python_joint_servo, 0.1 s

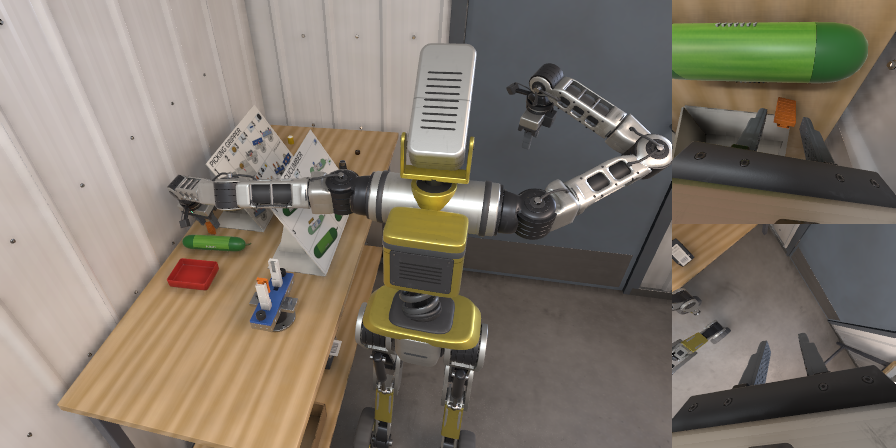R joints 110 55 -74 115 -81 105 -6, 405 -220 1183, 31 0 -95, 88 -38 29, 40. L joints 97 101 -125 43 -49 64 -75, 192 760 886, 33 -3 -94, 10 100 0, 47. Torso joints 437. Base. Camera -864 -89 1883, 72 27 -63, 29 -95 -7
right.servo_j([1.921, 0.961, -1.294, 2.013, -1.419, 1.834, -0.105])
right.gripper.move(0.040)
left.servo_j([1.697, 1.768, -2.188, 0.746, -0.858, 1.116, -1.316])
left.gripper.move(0.047)
torso.move(0.437)
base.move(0.000, 0.000, 0.000)

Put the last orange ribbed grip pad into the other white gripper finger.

left.servo_j([1.741, 1.730, -2.347, 0.701, -0.734, 1.077, -1.373])
